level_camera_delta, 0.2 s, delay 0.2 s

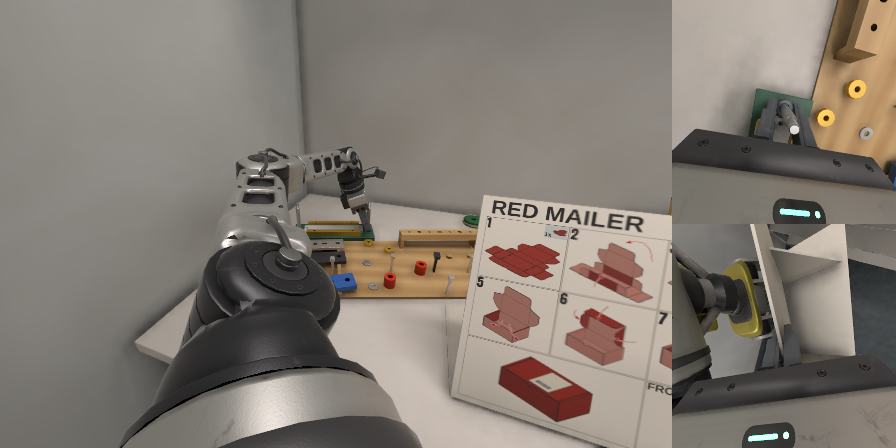R 225 231 -140, -54 81 20, 83 49 25, 3. L 92 366 663, 35 94 1, 1 0 -100, 21. Base. Head 74 29. Camera 405, 0 48 88, 100 0 0

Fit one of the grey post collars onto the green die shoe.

R500499500500500501497 L500502500500500501515 B500500500
